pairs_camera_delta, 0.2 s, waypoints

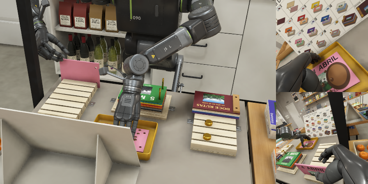R -288 -145 1339, 80 58 16, -22 52 -82, 32, tips 15 23 125, 23 70 126, 6 70 125, -10 40 66, -21 39 60. L -52 133 1117, -5 85 53, 21 -51 83, 96, tips 15 17 121, 21 -110 122, 4 -110 123, -13 -111 119, -27 -107 101. Camera 1531, 2 -84 -54

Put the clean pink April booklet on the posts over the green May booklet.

R: position x=+0 y=+18 z=+10 rotation rx=+0.1 ry=+0.0 rz=+0.0 grip=-5 thumb thumb_x=+0 thumb_y=+2 thumb_z=+0 index index_x=+0 index_y=-2 index_z=+0 middle middle_x=+0 middle_y=-1 middle_z=+0 ring ring_x=+0 ring_y=+0 ring_z=+0 little little_x=+0 little_y=+0 little_z=+0 | L: position x=+1 y=-31 z=-18 thumb thumb_x=+0 thumb_y=+0 thumb_z=+0 index index_x=+0 index_y=+0 index_z=+0 middle middle_x=+0 middle_y=+0 middle_z=+0 ring ring_x=+0 ring_y=+0 ring_z=+0 little little_x=-1 little_y=-3 little_z=-2
